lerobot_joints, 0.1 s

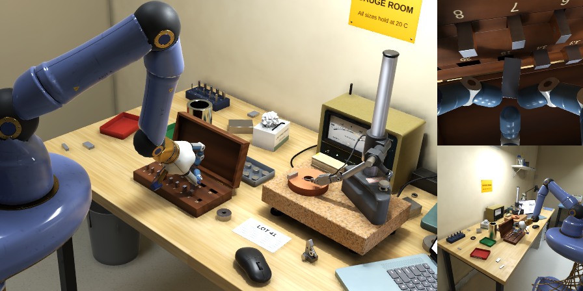R joints 33 55 22 131 -14 -46 -70, 550 -23 67, 75 15 -65, 30 80 53, 12, tips 0 -17 133, 13 8 132, -9 5 130. Torso joints 572. Base. Camera -467 -1067 942, 64 60 -48, 70 -71 3
{"j1.pos": 32.5, "j2.pos": 54.6, "j3.pos": 21.5, "j4.pos": 131.2, "j5.pos": -14.3, "j6.pos": -46.4, "j7.pos": -70.0, "grip.pos": 9, "thumb_x.pos": 0.0, "thumb_y.pos": -16.7, "thumb_z.pos": 133.1, "index_x.pos": 13.1, "index_y.pos": 8.3, "index_z.pos": 132.1, "middle_x.pos": -8.7, "middle_y.pos": 5.1, "middle_z.pos": 129.5, "t1.pos": 572.1, "forward.pos": 0.0, "left.pos": 0.0, "turn_left.pos": 0.0}

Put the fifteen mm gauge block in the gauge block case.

{"j1.pos": 32.4, "j2.pos": 55.0, "j3.pos": 21.5, "j4.pos": 130.4, "j5.pos": -14.6, "j6.pos": -45.9, "j7.pos": -69.9, "grip.pos": 0, "thumb_x.pos": 0.0, "thumb_y.pos": -12.3, "thumb_z.pos": 130.0, "index_x.pos": 9.2, "index_y.pos": 2.9, "index_z.pos": 128.3, "middle_x.pos": -8.8, "middle_y.pos": 5.1, "middle_z.pos": 129.6, "t1.pos": 572.1, "forward.pos": 0.0, "left.pos": 0.1, "turn_left.pos": 0.0}
